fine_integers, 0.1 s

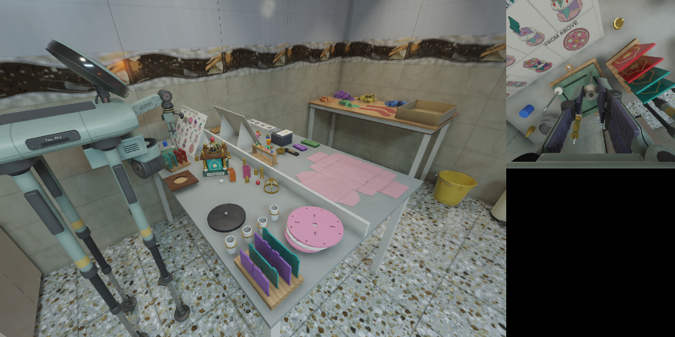R 485 351 172, 0 0 -100, -53 -85 0, 22. Base. Camera 72 -1000 663, 53 68 -51, 77 -63 -4
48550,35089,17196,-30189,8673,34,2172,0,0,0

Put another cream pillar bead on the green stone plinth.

48581,35077,16711,-30186,8667,30,1390,-15,-17,2
